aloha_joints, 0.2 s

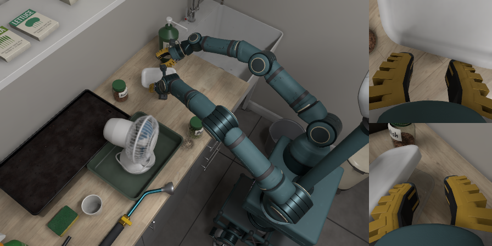R joints 9 67 4 42 43 44 75, 848 -150 125, 58 65 -48, 81 -54 25, 36. L joints -13 60 3 65 -30 29 -22, 768 -23 88, 51 -23 -83, -73 -62 -28, 42. Torso joints 124. Camera 248 665 1145, 25 -48 -84, -83 -55 7
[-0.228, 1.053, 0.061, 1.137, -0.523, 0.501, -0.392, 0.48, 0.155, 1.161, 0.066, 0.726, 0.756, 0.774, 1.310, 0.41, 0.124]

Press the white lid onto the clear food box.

[-0.304, 1.055, -0.026, 1.135, -0.567, 0.485, -0.319, 0.46, 0.218, 1.209, 0.155, 0.704, 0.823, 0.805, 1.235, 0.41, 0.124]
